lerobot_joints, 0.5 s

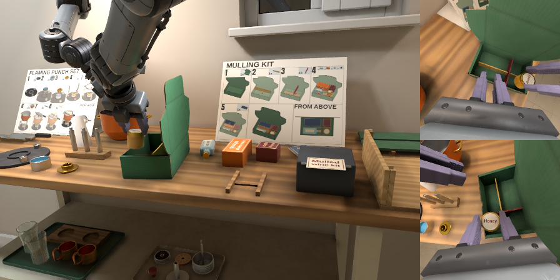R joints 33 27 -110 108 4 -43 -129, 184 84 133, 19 59 -78, 89 -44 -12, 41. L joints 7 59 -106 125 62 -38 -151, 189 199 166, 59 -17 -79, -28 -96 0, 18. Torso joints 782. Base. Camera 137 -738 336, 28 91 -30, 95 -31 -6
{"right_j1.pos": 32.9, "right_j2.pos": 26.9, "right_j3.pos": -110.2, "right_j4.pos": 108.3, "right_j5.pos": 3.8, "right_j6.pos": -42.5, "right_j7.pos": -128.9, "right_grip.pos": 44, "left_j1.pos": 7.1, "left_j2.pos": 58.8, "left_j3.pos": -105.9, "left_j4.pos": 125.3, "left_j5.pos": 62.2, "left_j6.pos": -38.5, "left_j7.pos": -150.9, "left_grip.pos": 19, "t1.pos": 781.9, "forward.pos": 0.0, "left.pos": 0.0, "turn_left.pos": 0.0}

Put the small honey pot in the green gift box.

{"right_j1.pos": 31.0, "right_j2.pos": 25.1, "right_j3.pos": -111.8, "right_j4.pos": 100.9, "right_j5.pos": 7.5, "right_j6.pos": -36.8, "right_j7.pos": -130.7, "right_grip.pos": 38, "left_j1.pos": 7.1, "left_j2.pos": 58.8, "left_j3.pos": -105.9, "left_j4.pos": 125.3, "left_j5.pos": 62.1, "left_j6.pos": -38.5, "left_j7.pos": -150.9, "left_grip.pos": 19, "t1.pos": 782.0, "forward.pos": 0.1, "left.pos": -0.1, "turn_left.pos": 0.0}
